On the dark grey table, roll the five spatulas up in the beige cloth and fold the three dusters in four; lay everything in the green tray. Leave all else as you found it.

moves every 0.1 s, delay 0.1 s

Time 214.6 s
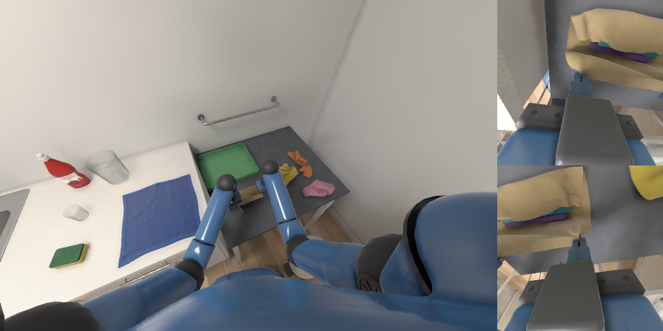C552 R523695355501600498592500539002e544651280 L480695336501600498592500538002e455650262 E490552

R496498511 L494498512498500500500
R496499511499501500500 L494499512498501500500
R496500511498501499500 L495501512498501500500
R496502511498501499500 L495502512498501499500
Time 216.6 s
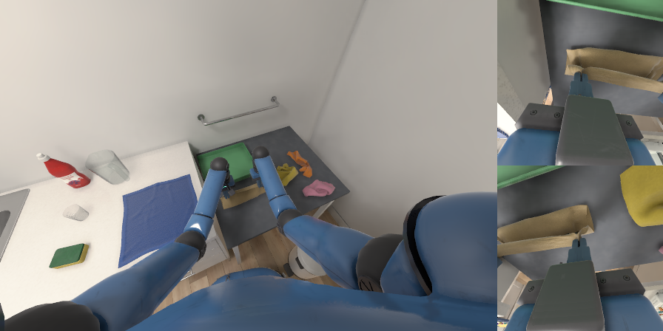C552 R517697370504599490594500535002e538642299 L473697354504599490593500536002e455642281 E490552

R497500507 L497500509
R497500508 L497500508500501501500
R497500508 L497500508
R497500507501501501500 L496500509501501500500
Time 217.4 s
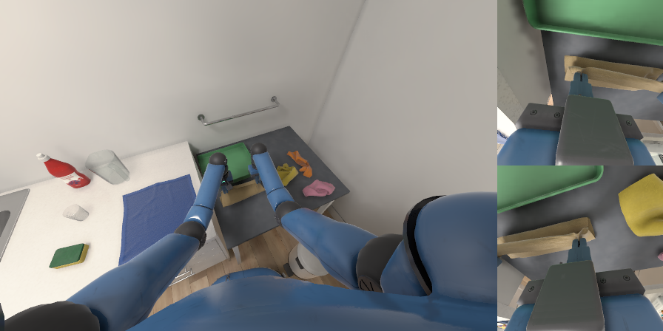C552 R514697377503600491594500533002e536638305 L470697362503600491594500534002e455638288 E490552

R497503507502500500500 L497504508502501500500
R497504507 L497504508502501500500
R497504507501500501500 L497504507
R497504507502501501500 L497504507501500501500
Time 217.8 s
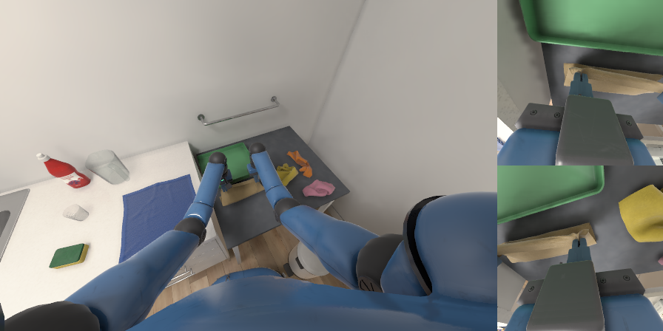C552 R513699380503600493594500533002e535636307 L469699365502600493594500533002e455636290 E490552

R497504507 L497503508502500501500
R497504507501500500500 L497503508
R498503507501500500500 L496504507502500500500
R498503506502500501500 L497503506
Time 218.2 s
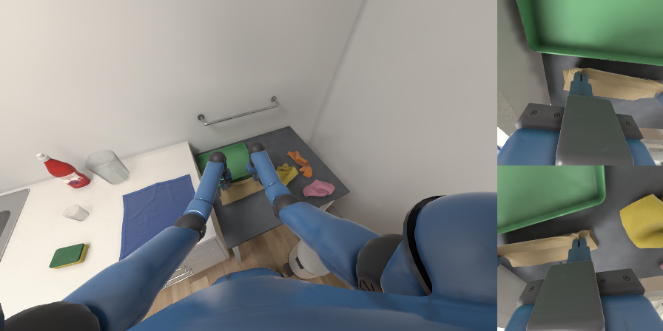C552 R511701383502600495595500532002e534634310 L467701369502600495594500533002e454634293 E490552

R498502504 L498502504
hold
hold
L500500500
hold
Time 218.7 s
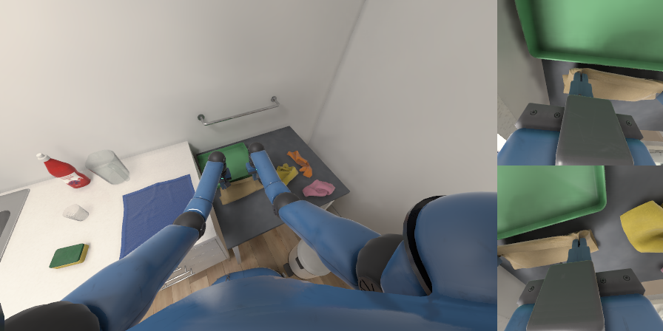C552 R511702385501600497595500532002e534633311 L467702370502600496594500533002e454633294 E490552

hold
R500502500 L500502499
R501504499 L500504498500500501500
R501505499 L501505497
R500507499500499500500 L501506497
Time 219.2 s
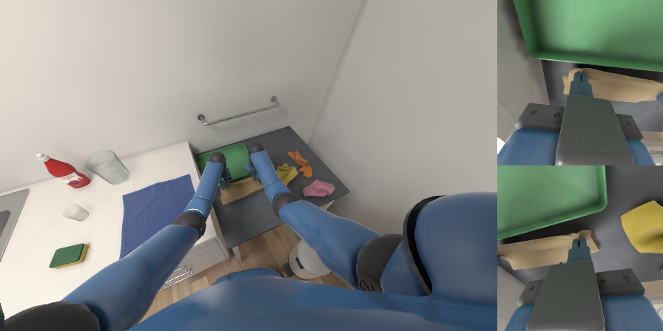C552 R511703384501600497595500532002e534633311 L467703370501600496594500533002e454633294 E490552

R500508499 L501508497501499500500
R500508499500499499500 L501508497
R501506499 L501505498
R500504499 L501504498
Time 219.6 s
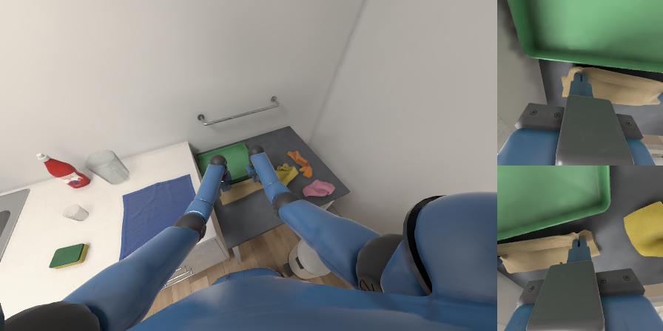C552 R511706384501600496594500534002e534632311 L467706369501600497594500534002e455634292 E490552

hold
R500500500
hold
hold
R500500500500500500532 L500499500500500500532
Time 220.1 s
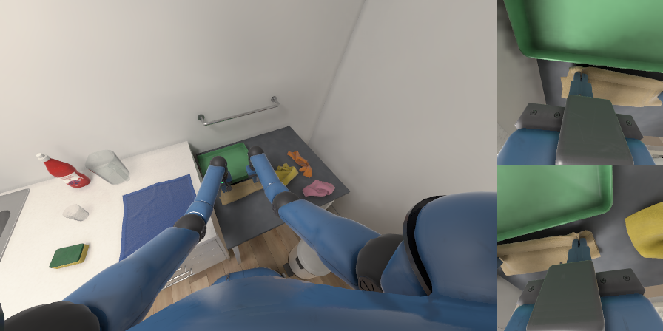C552 R511707384502600497594500534002e534632311 L467707368501600497594500534002e455635292 E490552

hold
L500500500
hold
hold
hold
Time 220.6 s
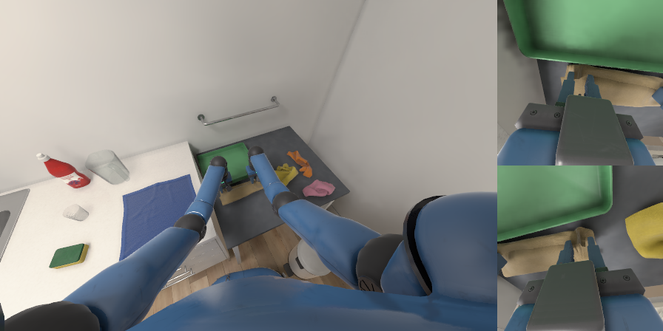C552 R511707384502600497594500534034e534632311 L467707368501600497594500534031e455634292 E490552

hold
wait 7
R501494500500500500538 L500494500500500500538
R501487500 L499487499
R502480500 L498480499
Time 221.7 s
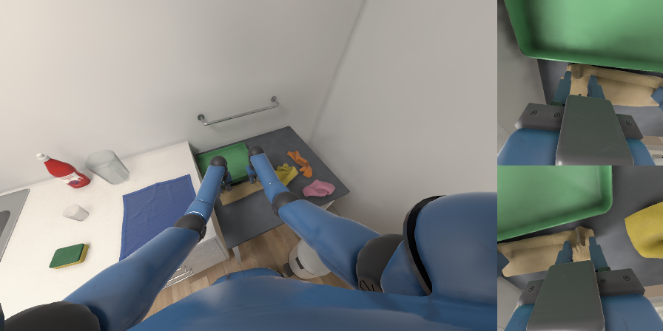C552 R511706384502600497594500534034e534632311 L467706368501600497594500534034e455635292 E490552

R502477499500499500500 L499477499
R500482498501494501500 L501482498500505500500
R498491497501489501500 L503490497501510500500
R497496496501486501500 L504496497501513500500
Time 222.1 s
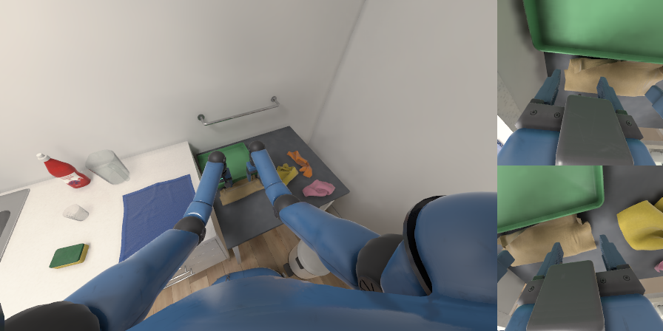C552 R512698384501600498593500538072e535634309 L467698368501600497595500531072e454636291 E490552

R497498495501484501500 L505498497501515500500
R497499494501484501500 L506499497501516500500
R496499495501484501500 L506499496502515500500
R496499495501484501500 L505499496502515500500
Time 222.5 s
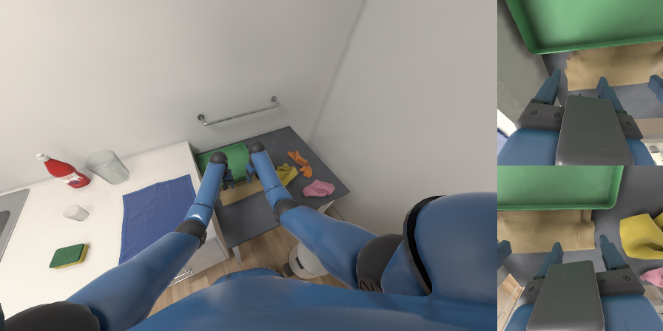C552 R510697382500600499582500558072e535637306 L469697367500600499600500509072e455637288 E490552

R497499494501484501500 L505499497501515500500
R497499494501484501500 L505499497501515500500
R496498495501484501500 L505499497502515500500
R496499495501484501500 L506499496502515500500
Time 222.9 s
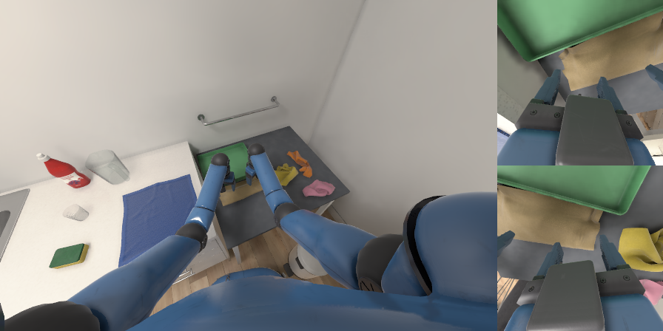C552 R509696380498600501565500576072e535639303 L471696365500600501599500486072e456639286 E490552

R497499495501485502500 L506498496501515499500
R497498495501485502500 L505499496501515499500
R497499495501484501500 L505499497502515500500
R497501495501484501500 L505500498502515500500
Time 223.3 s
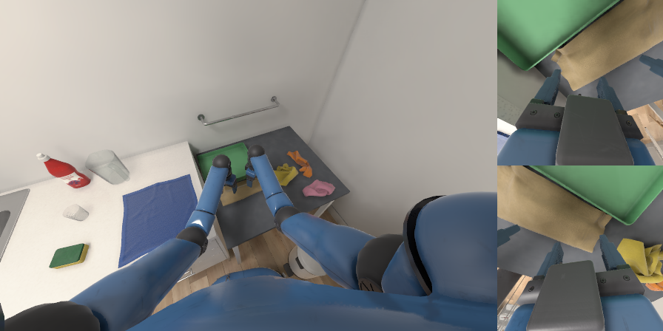C552 R507696378496600502545500590072e536640301 L474696364502600503593500463072e456640283 E490552

R497501495501484501500 L505502498501514499500
R497502496500484501500 L504503498500514499500
R497503496500484501500 L504503498500514500500
R497504497500484501500 L504503499501513499500
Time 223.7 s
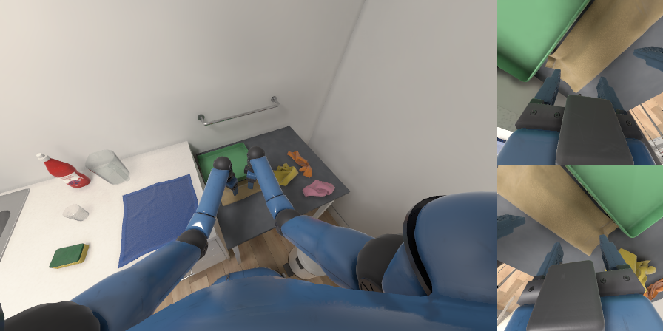C552 R506696375494600501521500598072e536641299 L476697363504600505582500443072e456641282 E490552

R497504496500484501500 L504504499501513499500
R497503496500484501500 L504503499501513499500
R498503495500484501500 L505503498501513499500
R498503496500485501500 L504503498501514499500
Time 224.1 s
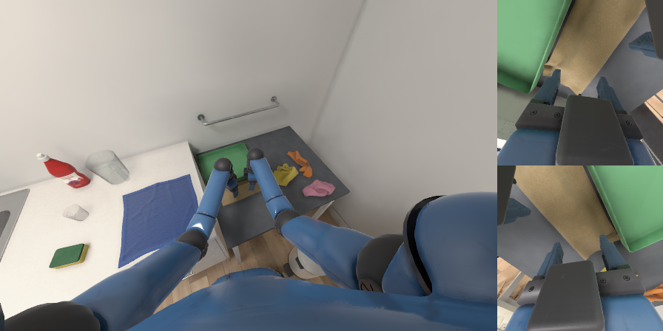C552 R504698374492600500496500600072e536641299 L478698362506600505569500428072e456642281 E490552

R497503496500485501500 L504503499500514499500
R497503496500484501500 L504503499500513499500
R498504496500484501500 L504503499501513499500
R498503497500487501500 L503503498501511500500
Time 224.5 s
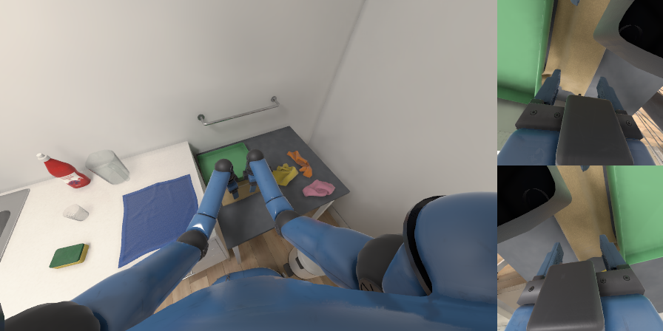C552 R503700372491600498472500596072e536642298 L480700362508600504552499415072e457642281 E490552

R498501497500491501500 L503502499501507500500
hold
R500500499 L500500499500501500500
hold
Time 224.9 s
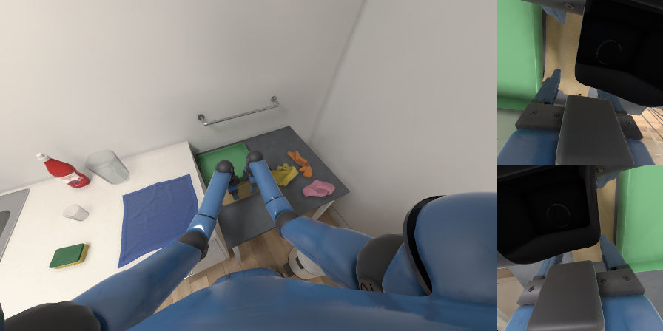C552 R503701371490599496458499591072e536642298 L481701361509599504542500409072e457642281 E490552

hold
R500503500499500500510 L500502500500500500510
R500506500 L500505500
R500509501 L500509501
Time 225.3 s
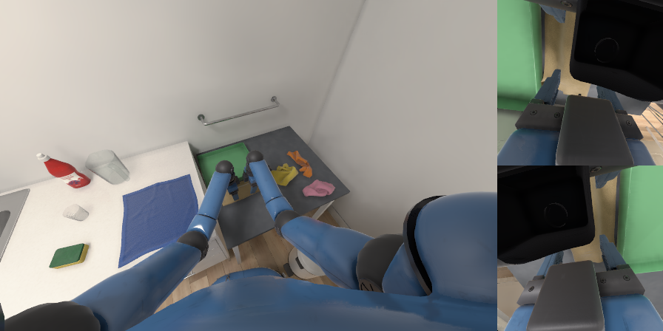C552 R503702371490599495458500591072e536642298 L481702361509600504542500409072e457642281 E490552

R500511501 L500511501500500499500
R500513500 L499512500
R500513500 L499513500
R500512500 L500513500
